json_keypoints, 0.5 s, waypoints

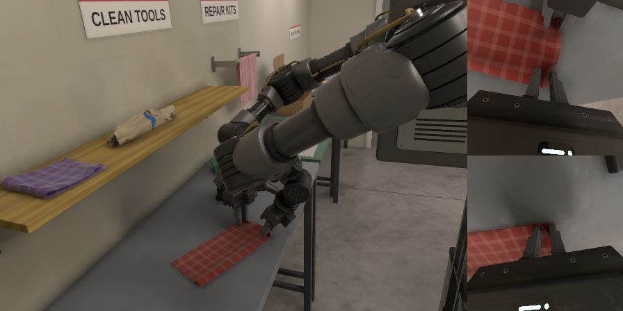R 515 -112 14, 1 3 -100, -35 -94 -4, 18. L 421 -80 17, 49 -12 -86, -33 -94 -5, 18. Base. Camera 128 759 637, 38 -84 -38, -92 -39 -8
{"right": {"points": [512.9, -115.6, 134.1, 521.2, -93.9, 14.9, 508.0, -129.3, 13.5]}, "left": {"points": [361.8, -65.0, 120.2, 414.3, -97.6, 15.6, 426.7, -62.1, 17.6]}, "base": [0.0, 0.0, 0.000]}

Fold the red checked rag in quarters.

{"right": {"points": [515.3, -109.8, 130.9, 521.7, -93.2, 11.5, 512.2, -118.8, 10.5]}, "left": {"points": [365.4, -59.4, 118.1, 419.0, -87.0, 13.4, 427.9, -61.3, 14.8]}}
